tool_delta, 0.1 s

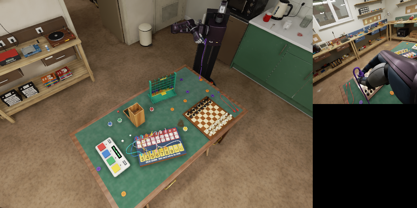R 409 910 1311, 79 57 -21, -26 0 -97, 1, tips 12 29 105, 13 49 106, 6 37 55, -8 36 49, -18 35 45. Base. Camera 1472, 0 81 59, 100 0 0

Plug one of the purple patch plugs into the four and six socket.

R499509499499499501499t501507498i501491497m500500500r500500500l500500500 B500500500
